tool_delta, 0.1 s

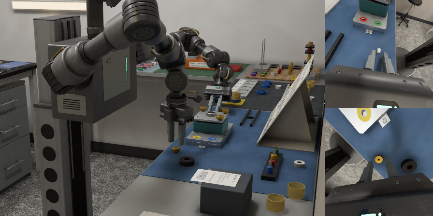R 45 523 1437, -1 100 0, 71 1 -70, 35. L 210 534 1824, -28 58 -77, -94 0 34, 20. Base. Camera 566, 0 28 96, 100 0 0

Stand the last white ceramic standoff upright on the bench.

R500500500500500500500 L500500500500500500500 B500500500
